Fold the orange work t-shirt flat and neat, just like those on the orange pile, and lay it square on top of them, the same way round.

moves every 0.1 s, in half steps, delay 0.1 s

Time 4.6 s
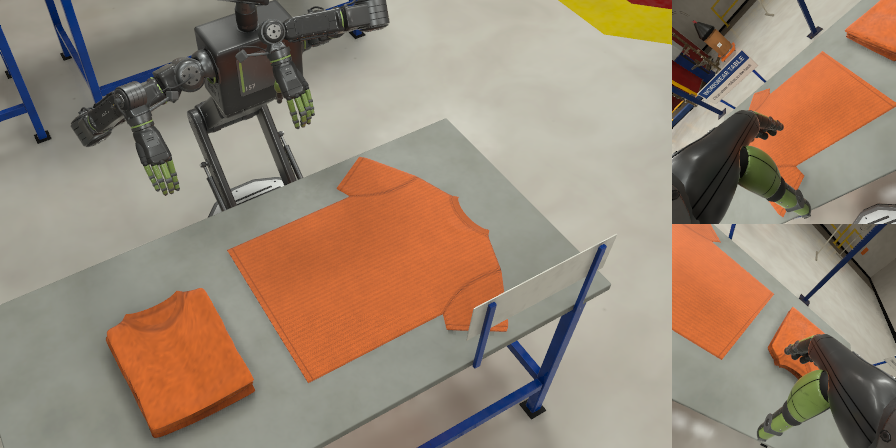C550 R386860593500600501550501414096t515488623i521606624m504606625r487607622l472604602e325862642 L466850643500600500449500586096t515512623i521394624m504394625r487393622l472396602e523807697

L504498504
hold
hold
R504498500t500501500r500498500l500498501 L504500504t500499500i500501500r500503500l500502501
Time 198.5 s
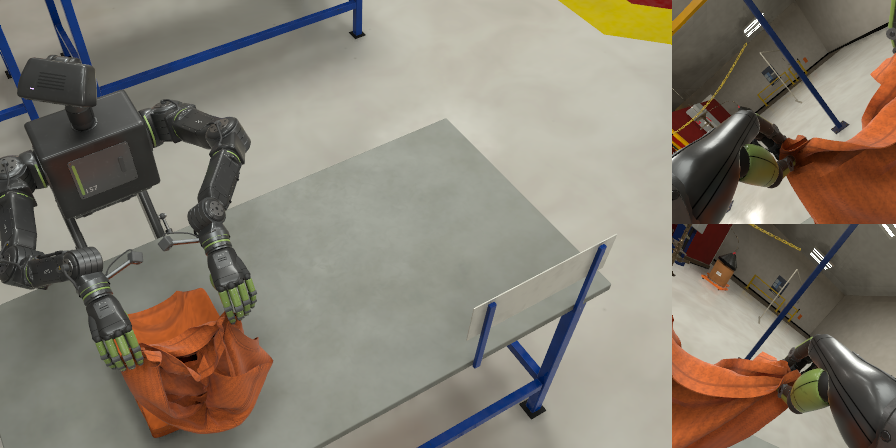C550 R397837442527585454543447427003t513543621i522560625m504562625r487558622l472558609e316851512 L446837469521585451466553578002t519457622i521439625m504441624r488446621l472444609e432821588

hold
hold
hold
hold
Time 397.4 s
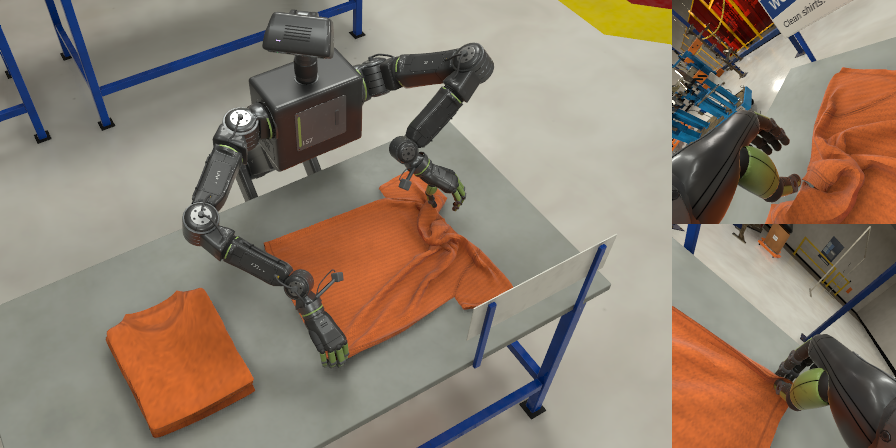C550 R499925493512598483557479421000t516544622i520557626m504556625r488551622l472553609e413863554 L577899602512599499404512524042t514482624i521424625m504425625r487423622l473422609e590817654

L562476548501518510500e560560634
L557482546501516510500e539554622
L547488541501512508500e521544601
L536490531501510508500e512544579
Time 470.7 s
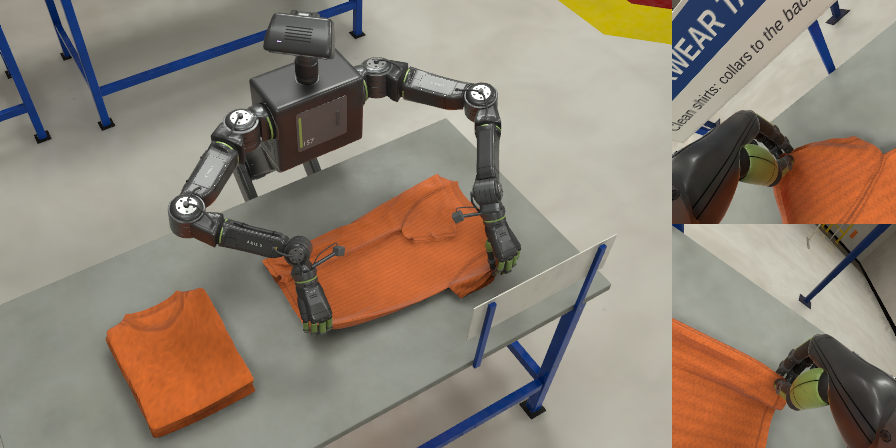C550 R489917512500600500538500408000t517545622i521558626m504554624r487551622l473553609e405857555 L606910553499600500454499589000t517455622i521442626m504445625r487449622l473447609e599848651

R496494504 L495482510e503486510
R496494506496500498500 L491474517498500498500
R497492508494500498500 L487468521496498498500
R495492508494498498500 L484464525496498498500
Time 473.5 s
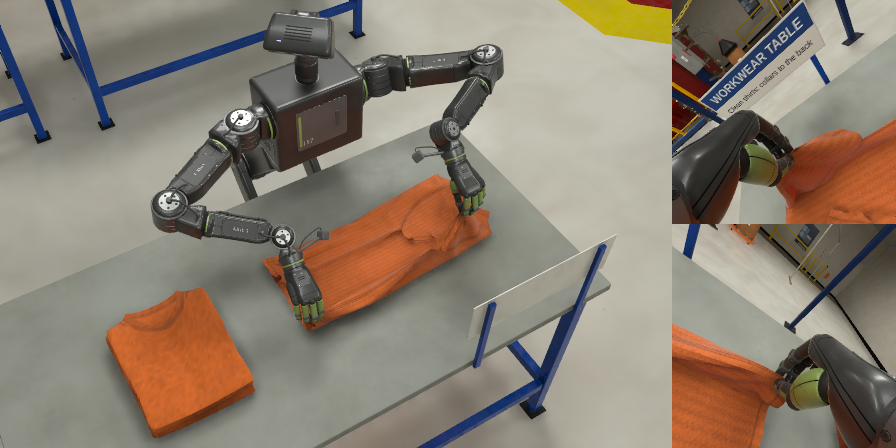C550 R484913518510597478542476412000t517545622i521558626m504554624r487551622l473553609e394859561 L585887585508599485450517585000t517455622i522442626m504445625r487449622l473447609e606838681

R506496494 L506496494 B494500500
R507496491 L505496492 B493500500
R507496487 L507498489 B492500500
R509498485 L509498485 B490500499
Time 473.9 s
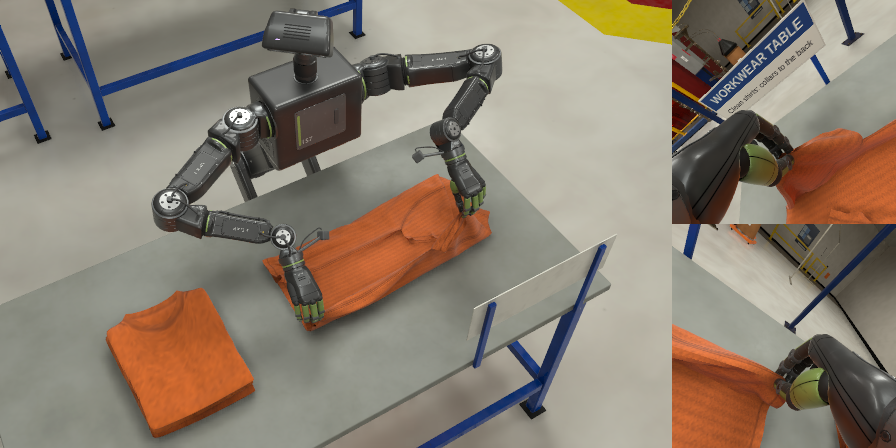C550 R484913518510597478542476412000t517545622i521558626m504554624r487551622l473553609e394859562 L585887585508599485450517585000t517455622i522442626m504445625r487449622l473447609e604838681

R513498483 L511498483 B489500499
R513498481 L511498483 B488500500
R513496479498500498500 L515498479 B487500500
R515496479 L514498477 B486500499
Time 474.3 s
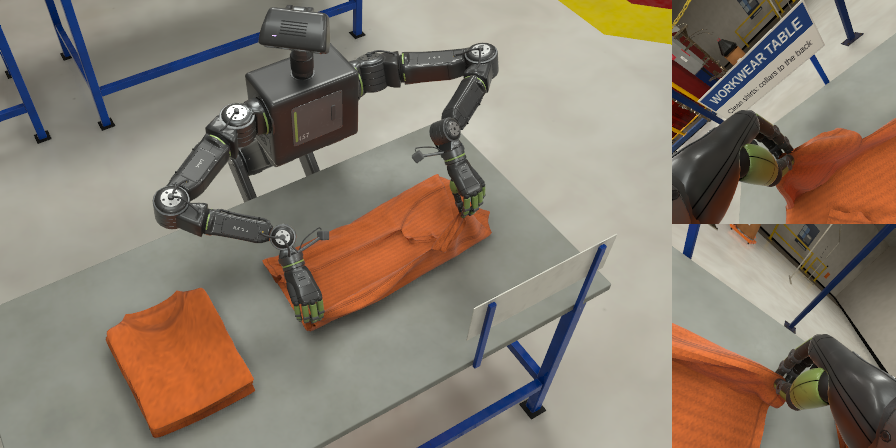C550 R484913518510597478542476412000t517545622i521558626m504554624r487551622l473553609e394859566 L585887585508599486450517585000t517455622i522442626m504445625r487449622l473447609e601838683

R514496477 L512496477 B486500499
R516498475e525494488 L514496477 B485500500
R516498475 L516498477 B484500500
R516496475 L516498477498498500500 B484500499
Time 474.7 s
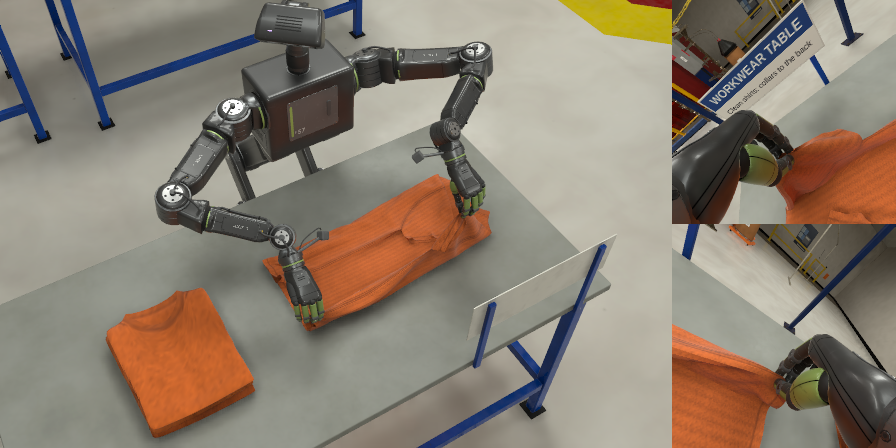C550 R484913518510597478542476412000t517545622i521558626m504554624r487551622l473553609e395859569 L585887584508599486450517585000t517455622i522442626m504445625r487449622l473447609e598838684

R516496475 L516498475 B484500499
R518498475500498500500 L516498473 B483501500
R516498475 L516496475 B484501500
R516496477 L516496477 B484500499
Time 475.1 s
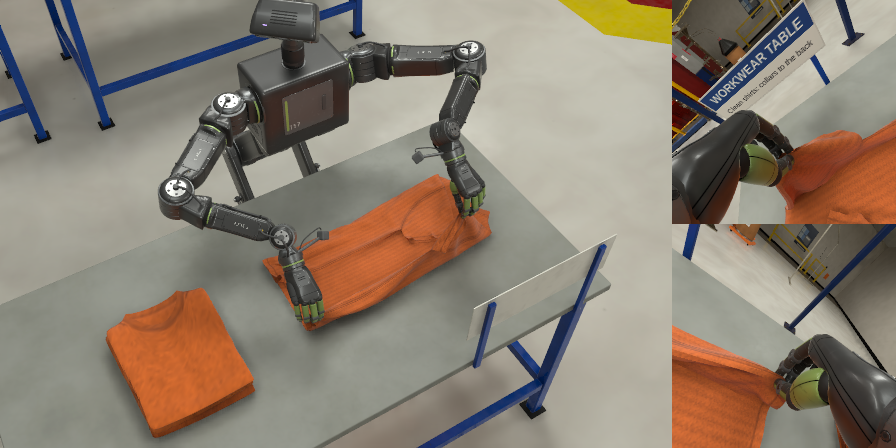C550 R484914518510597478542476413000t517545622i521558626m504554624r487551622l473553609e397859574 L586887585508599485450517585000t517455622i522442626m504445625r487449622l473447609e593838686

R516496475 L516498477 B485500499
R514498477 L513498479 B486500499
R514498477 L513498479 B486500500
R513498481 L513498481 B487500500
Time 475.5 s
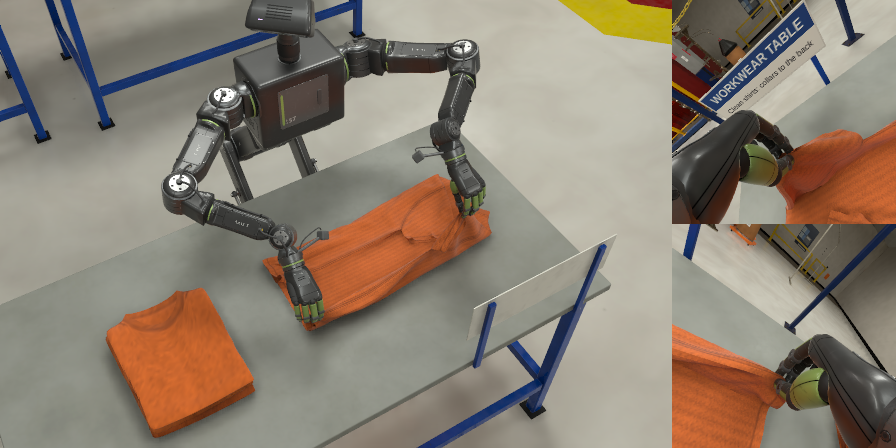C550 R484913518510597478542476413000t517545622i521558626m504554624r487551622l473553609e398859577 L585887585508599485450517585000t517455622i522442626m504445625r487449622l473447609e589839687

R511496483 L511498483e493494480 B488500500
R511496485 L509498485 B489500499
R509498485 L511496485 B491500499
R507498487 L507496487 B492500500
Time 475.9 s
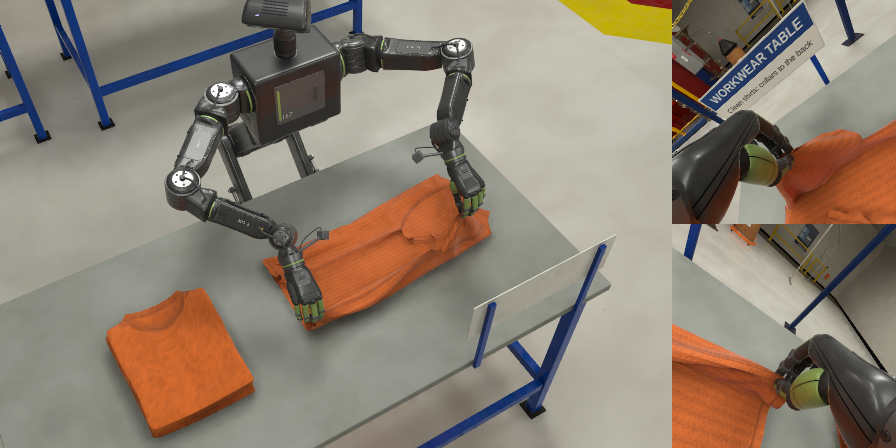C550 R484913518510597478542476413000t517545622i521558626m504554624r487551622l473553609e399860582 L585887585508599485450517585000t517455622i522442626m504445625r487449622l473447609e585838688

R507498489 L505498490 B493500500
R506496494 L504498496 B495500500
L502496498 B497500500
R502498500 L502498498
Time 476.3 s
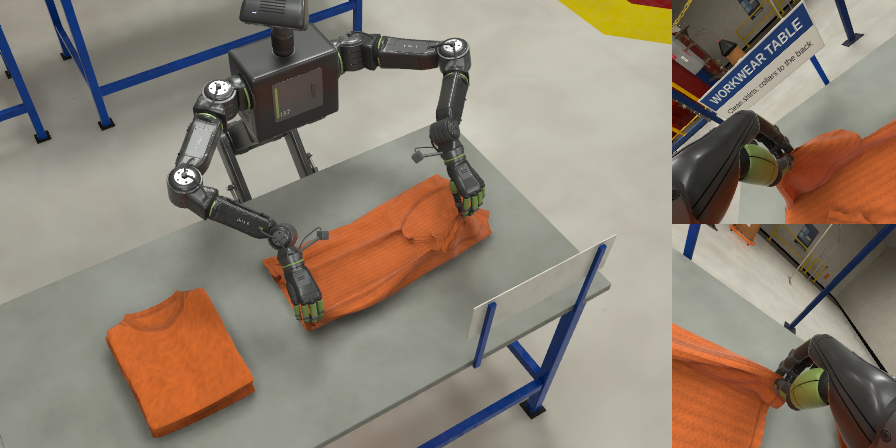C550 R484913518510597478542476413000t517545622i521558626m504554624r487551622l473553609e400860583 L585887585508599485450517585000t517455622i522442626m504445625r487449622l473447609e583838689

hold
R500498500
hold
hold
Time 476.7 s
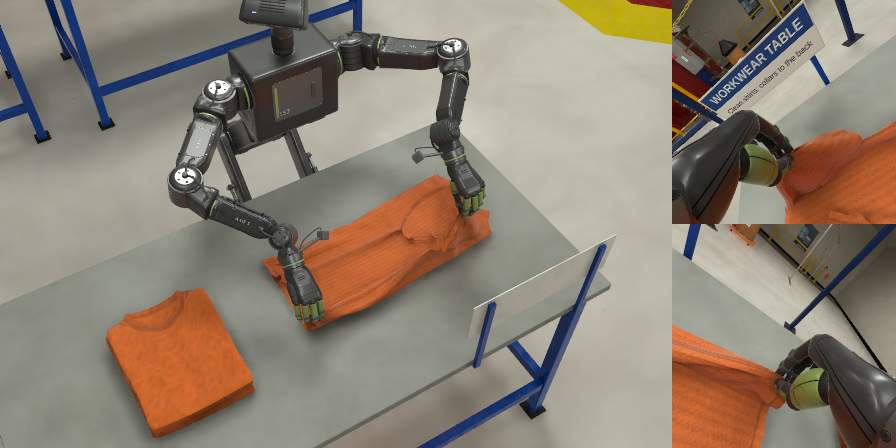C550 R484913518510597478542476413000t517545622i521558626m504554624r487551622l473553609e400860583 L585887585508599485450517585000t517455622i522442626m504445625r487449622l473447609e583838689

hold
hold
hold
hold
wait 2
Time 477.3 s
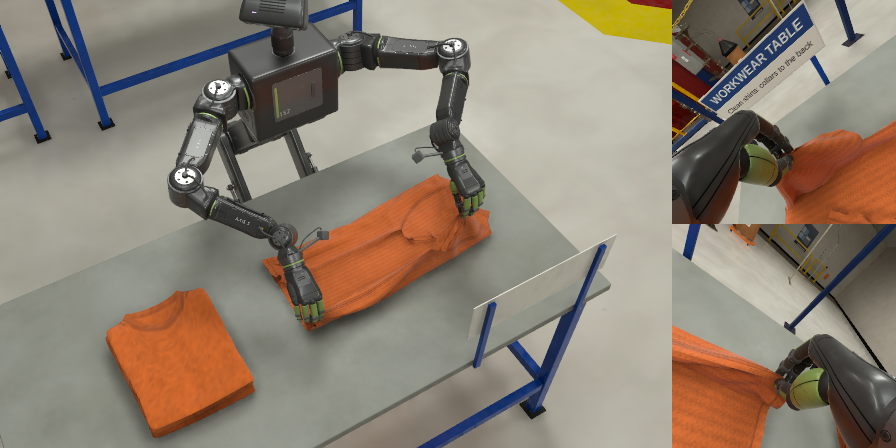C550 R484913518510597478542476413000t517545622i521558626m504554624r487551622l473553609e400860583 L585887585508598485450517585000t517455622i522442626m504445625r487449622l473447609e583838689

hold
L496498504
R498498504 L495500508
R496498506498500498500 L491500515498498498500
R496498506496498498500 L487500521498496498500
R495498508494498498500 L484504529498496498500
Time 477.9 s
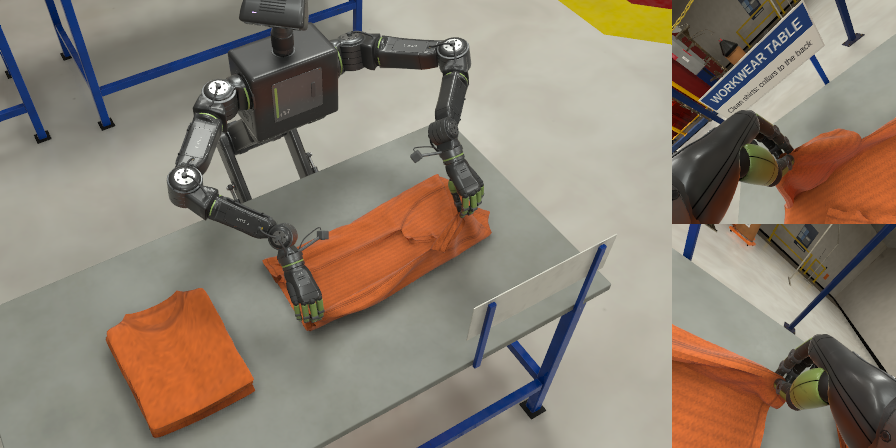C550 R484913518511597477542474413000t517545622i521558626m504554624r487551622l473553609e399860584 L584888587509598484449518584000t517455622i522442626m504445625r487449622l473447609e584838691

R493500511494498496500 L480508533498494498500
R491502513494498494500 L475512540496492498500
R491504513492498495500 L473516544496492496500
R491504513492498497500 L471522546498492496500
